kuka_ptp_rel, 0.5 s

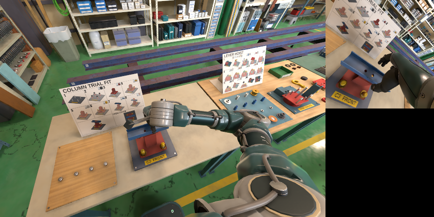R joints 48 46 -60 133 31 -93 67, 452 -87 1068, 1 0 -100, 100 3 1, 68, tips 15 5 125, 23 88 126, 6 88 126, -10 41 66, -22 39 59. Torso joints 839. Base. Head -20 49. Camera 127 -29 1557, 61 -22 -76, -34 -94 0

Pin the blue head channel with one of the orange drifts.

PTP_REL {A1 -0.80, A2 6.80, A3 3.02, A4 1.00, A5 4.92, A6 6.22, A7 -5.23}
GRIP(68.1)
